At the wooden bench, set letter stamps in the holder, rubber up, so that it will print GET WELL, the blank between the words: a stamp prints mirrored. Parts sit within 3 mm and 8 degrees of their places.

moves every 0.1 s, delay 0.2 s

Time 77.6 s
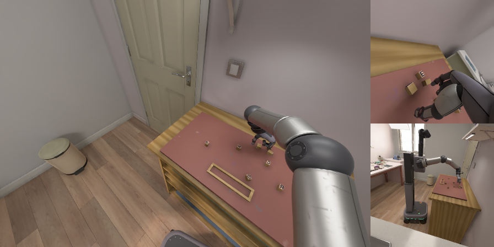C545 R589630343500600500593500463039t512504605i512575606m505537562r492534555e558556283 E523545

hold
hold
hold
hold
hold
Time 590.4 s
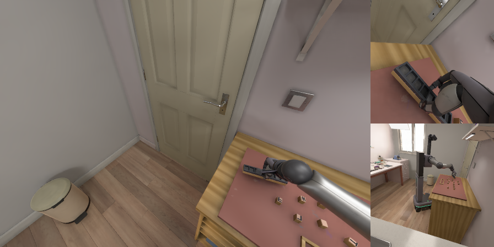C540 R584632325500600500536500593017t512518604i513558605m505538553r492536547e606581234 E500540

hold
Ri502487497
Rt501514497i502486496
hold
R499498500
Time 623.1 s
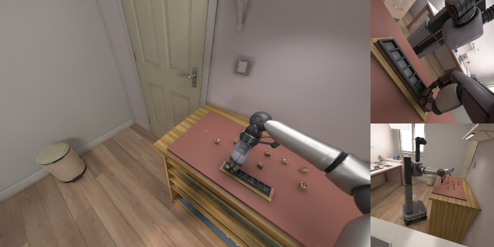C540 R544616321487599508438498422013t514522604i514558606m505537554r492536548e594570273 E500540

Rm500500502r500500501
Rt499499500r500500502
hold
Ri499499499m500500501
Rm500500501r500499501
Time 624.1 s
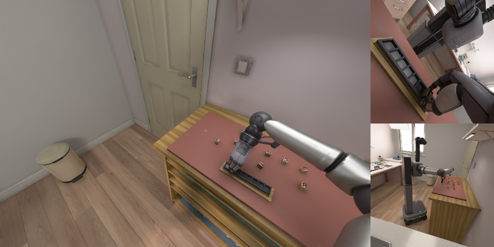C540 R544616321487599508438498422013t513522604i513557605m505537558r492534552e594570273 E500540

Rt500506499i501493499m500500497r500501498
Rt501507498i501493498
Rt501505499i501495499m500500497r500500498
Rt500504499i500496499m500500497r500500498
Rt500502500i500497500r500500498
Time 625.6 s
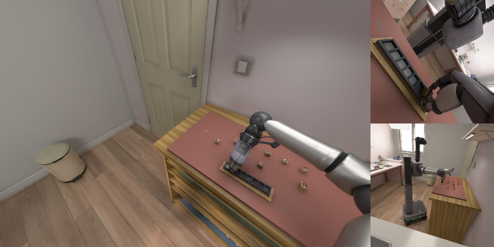C540 R544616321487599508438498422010t513523604i513555605m506537556r492534551e594570273 E500540

Ri500505500m500501503r500499503
Rm500500505r500499504
Ri500501500
Ri500499500r500500502
Rt500501500m500500501
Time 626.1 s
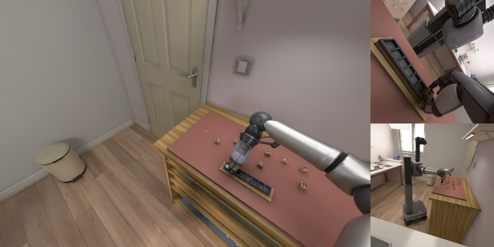C540 R544616321487599508438498422020t513517604i513562605m506537559r492534553e594570273 E500540

hold
hold
R499498500
Rm500500501
R499498500
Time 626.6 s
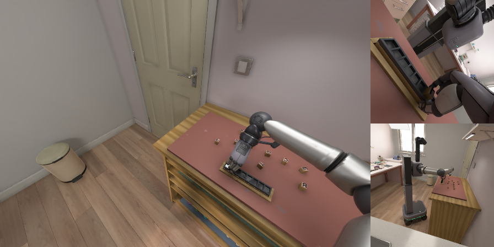C540 R544616321487599508438498422019t513517604i513561605m506537562r492534555e594570273 E500540

hold
hold
hold
hold
R499499499
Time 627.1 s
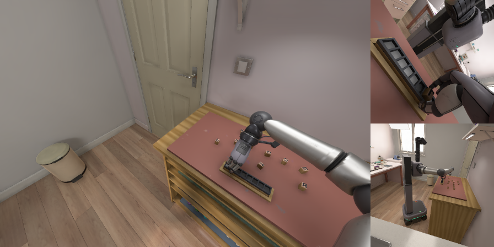C540 R544615321487599508438498422019t513517604i513561605m506537562r492534555e594570273 E500540

hold
hold
hold
hold
hold
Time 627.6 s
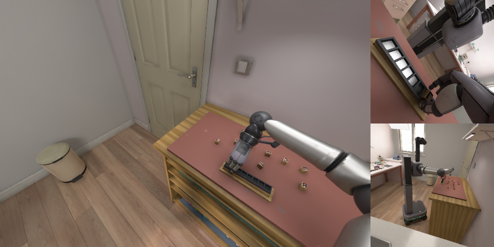C540 R544615321487599508438498422020t513517604i513561605m506537562r492534555e594570273 E500540

hold
hold
hold
hold
hold
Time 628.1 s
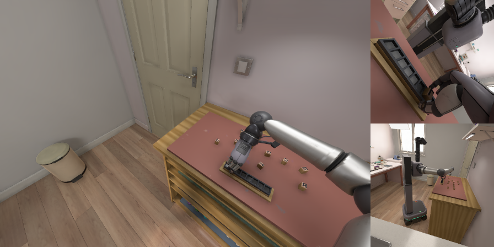C540 R544615321487599508438498422019t513517604i513561605m506537562r492534555e594570273 E500540

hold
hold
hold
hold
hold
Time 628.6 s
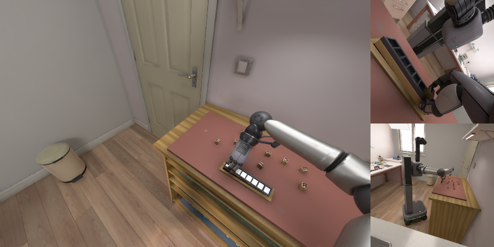C540 R544615321487599508438498422020t513517604i513561605m506537562r492534555e594570273 E500540

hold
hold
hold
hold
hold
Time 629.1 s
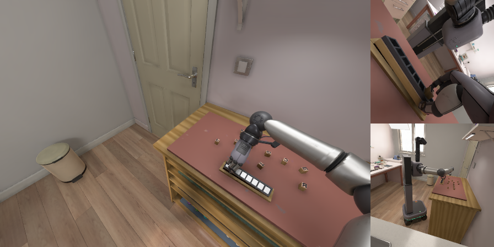C540 R544615321487599508438498422020t513517604i513561605m506537562r492534555e594570273 E500540

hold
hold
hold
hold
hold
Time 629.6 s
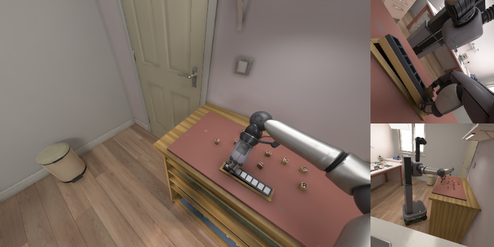C540 R544615321487599508438498422020t513516604i513561606m506537562r492534555e594570273 E500540

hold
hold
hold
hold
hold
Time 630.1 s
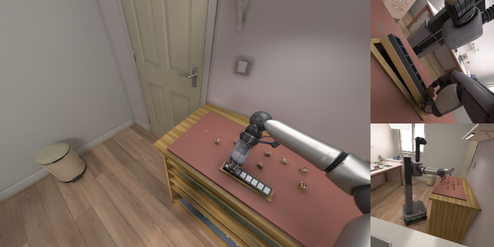C540 R544615321487599508438498422020t513517604i513561606m506537562r492534555e594570273 E500540

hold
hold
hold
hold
Rt500505500
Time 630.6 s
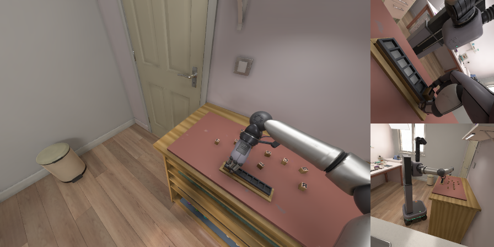C540 R544615321487599508438498422019t513517604i513561605m506537562r492534555e594570273 E500540

R499499500499500500500t500502500i500497500
Rt501510498i501489498m500500498r500500499
Rt500501500i500498500m499500500r500500501
R499500499t501509498i501493498m500500499r500500499
Rt500507499i500495499m500500498r500501498
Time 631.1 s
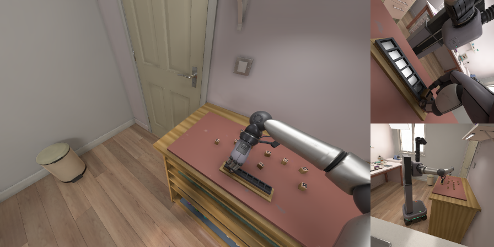C540 R544615321487599507438498422014t513520604i513558605m506537562r492534555e594570273 E500540

Rt501508498i501493498r500500497
Rt501508498i501492498m500500497
Rt501509498i501491498m500500497r500500498
Rt501510497i501490497r500500498
Rt501512497i502488497m500500498
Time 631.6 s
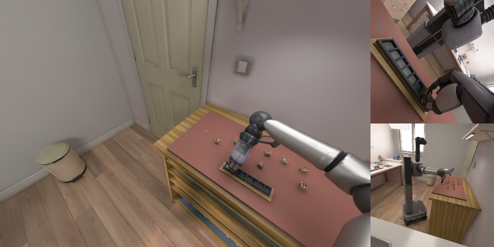C540 R544615321487599507438497422007t513525603i513554604m506537559r492534553e594570273 E500540

Rt501513496i502487496m500500498r500501498
Rt501515496i502486496m500500498
Rt502516495i502484494r500501498
Rt502517494i502483494m500501498
Rt502519493i503482493r500501498
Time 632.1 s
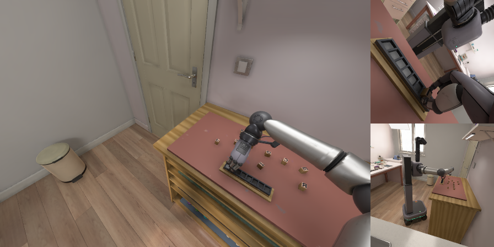C540 R544615321487599507438497422007t512526604i513553605m506537556r492535550e594570273 E500540

Rt503520493i504481493
hold
hold
hold
hold
